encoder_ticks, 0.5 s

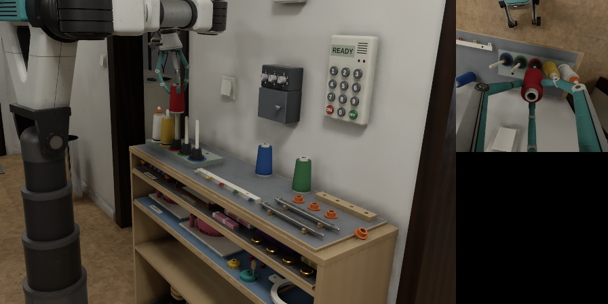R joints 91 0 -87 83 83 -97 25, 585 148 256, 12 -7 -99, 54 84 0, 42, tips 0 -27 199, 25 15 199, -23 13 199. Torso joints 437. Base. Camera -459 -1007 477, 73 63 -28, 66 -75 3
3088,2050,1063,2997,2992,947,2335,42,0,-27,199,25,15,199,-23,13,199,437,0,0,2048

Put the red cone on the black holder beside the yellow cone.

3027,2051,1021,2997,2936,995,2340,28,0,-13,195,2,3,192,-1,2,192,437,0,0,2048
